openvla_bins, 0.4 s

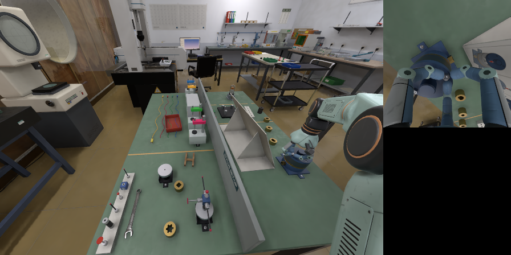R 483 133 617, 0 79 62, -57 -51 65, 15, tips 0 -15 131, 14 7 132, -14 9 133. Base. Camera 571, 0 -79 -62

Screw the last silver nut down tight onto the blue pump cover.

129 128 128 128 128 128 27 128 128 129 127 128 129 130 127 128 128 128 128
